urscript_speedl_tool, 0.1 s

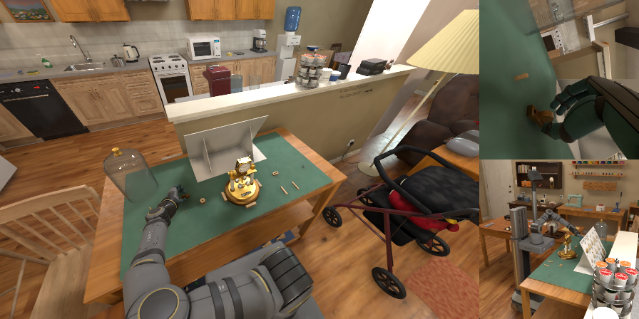R -259 620 426, 29 83 48, -36 -37 86, 22, tips 13 22 104, 20 56 105, 5 56 105. Base. Camera 660, 0 68 73, 100 0 0

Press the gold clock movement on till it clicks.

speedl(in_tool([-0.011, 0.009, -0.018, 0.00, 0.00, 0.00]), a=5)
rq_move(185)
set_thumb([0.000, 0.000, 0.000])
set_index([0.000, 0.000, 0.000])
set_middle([0.000, 0.000, 0.000])
set_base([0.000, 0.000, 0.00])
